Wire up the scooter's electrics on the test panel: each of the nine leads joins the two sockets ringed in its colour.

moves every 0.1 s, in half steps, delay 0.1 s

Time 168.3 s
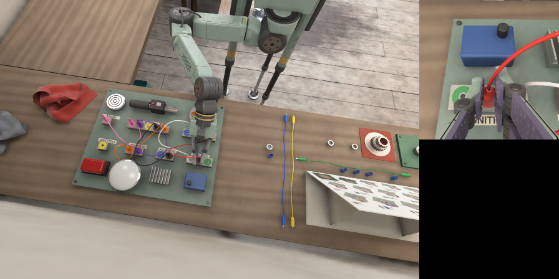C570 R498679296490573432401499514010e477651423

R500498500500500500510
R500500500500500500508
hold
R501500504
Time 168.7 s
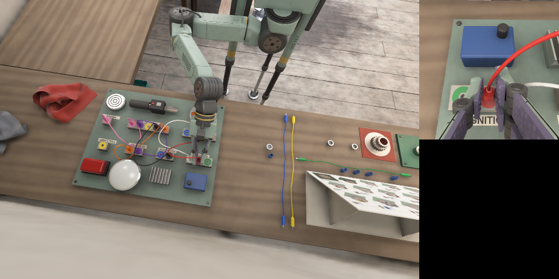C570 R498678296490573432401499514016e477651422

R503484518
R506464533
R505440543504500499500
R504422541515500497500
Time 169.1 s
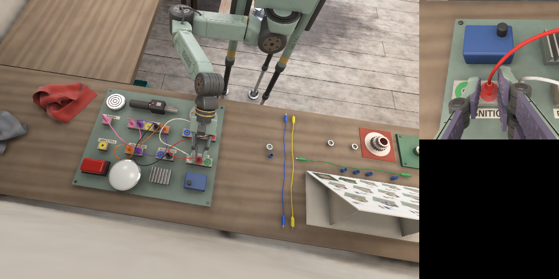C570 R498675300490573432401499514019e477650425

R503408525531500496500
R508394509544500494504
R537398511549500493500
R568412524544500494500
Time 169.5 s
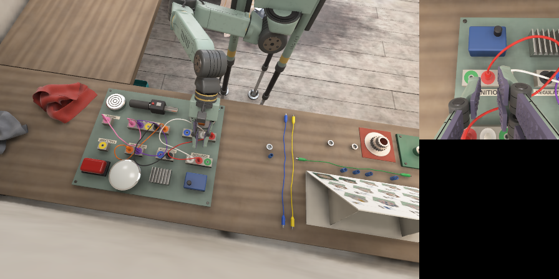C570 R499657306492584447401499514019e480633421

R595448539531500496500
R611480547519500496500e514470471
R618498555513500498500e505494472
R621500555511500498500e508490473
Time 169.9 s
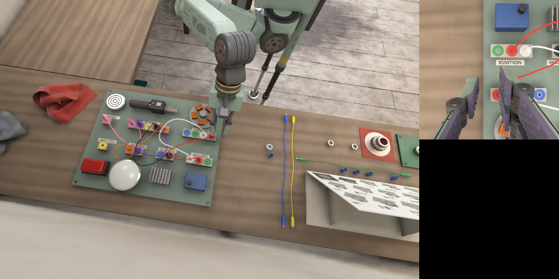C570 R517645312495594468401499514023e485618410

R618500552511500498500
R621500555511500498500
R620500553512500496500e519480450
R620500553512500496500e522486436
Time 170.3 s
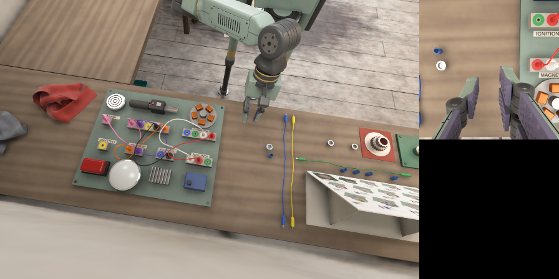C570 R541645324495597474401499514023e488613405

R621502552512500496500e527484430
R620502553511500498500e534484423
R617506553511500498500e540488417
R612518549511500498500e545494413
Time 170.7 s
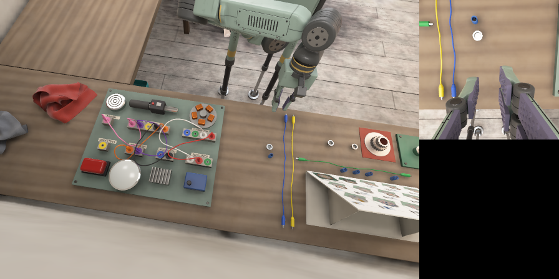C570 R566645335497598481401499514023e493609391

R592548541509500496500e536518415
R568576528e521540422
R537600515503498498500e506546445
R516606506
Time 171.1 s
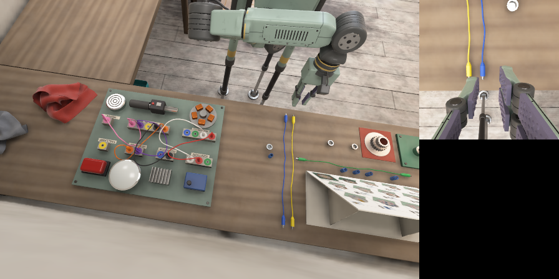C570 R584654343497599487401499514023e501611374

R504600502502500499500
R500592500
R502574499
R500552500
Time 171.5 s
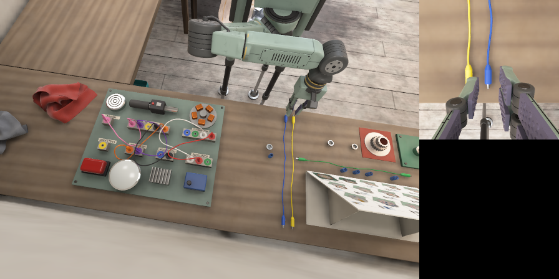C570 R586675344497599488401499514023e500618370

R500528500
hold
hold
hold
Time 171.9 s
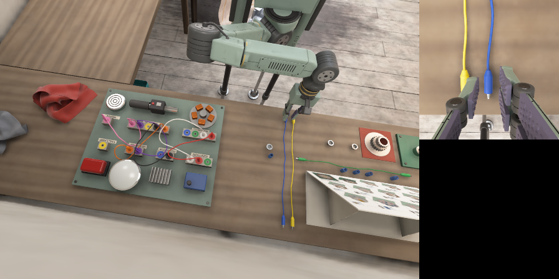C570 R587682343498599488401500514023e499621369

hold
R501506497509500499500
R500512493518500497500
R499522491522500497500
R500530493519500496500
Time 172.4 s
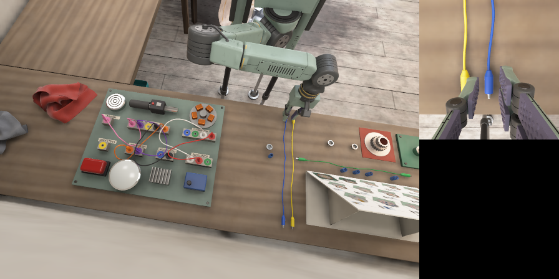C570 R587683343499600494401500514023e499623367

R501534497513500498500
R502530499504500499500e500520490
R500518500e499514496
hold
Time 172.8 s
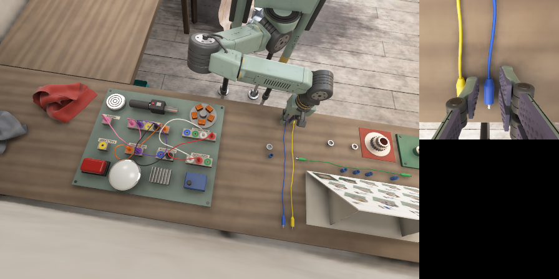C570 R587689342500600504401500514023e500627365

hold
hold
R500500500500500500486
hold
hold
